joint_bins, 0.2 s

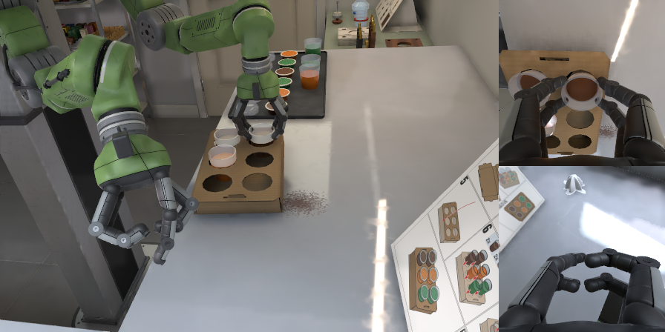R joints 36 -34 56 90 139 83 -91, 411 -529 180, 35 -61 -71, -87 -50 0, 0, tips 0 0 147, 18 11 108, -18 11 108, -18 -11 108. L joints -31 6 26 74 130 134 -14, 457 -33 67, 0 0 -100, 100 9 0, 42, tips 19 29 146, 18 -29 146, -18 -30 146, -18 30 146. Torso joints 825. Base. Camera 618 -856 545, -20 80 -56, 98 17 -9

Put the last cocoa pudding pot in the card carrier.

128 128 128 128 128 128 128 0 128 128 128 128 128 128 128 128 128 128 128 128 128 128 126 128 130 125 130 56 128 137 131 128 116 132 128 114 133 128 142 133 128 128 128 128
